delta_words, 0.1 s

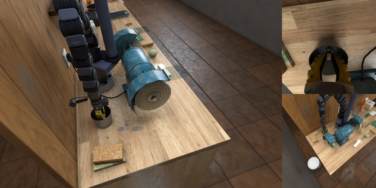R -220 572 472, -3 100 4, -8 -4 100, 11. Camera 630, -5 70 72, 100 7 0

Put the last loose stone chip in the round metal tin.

R down 13 tipaway 0 close 1
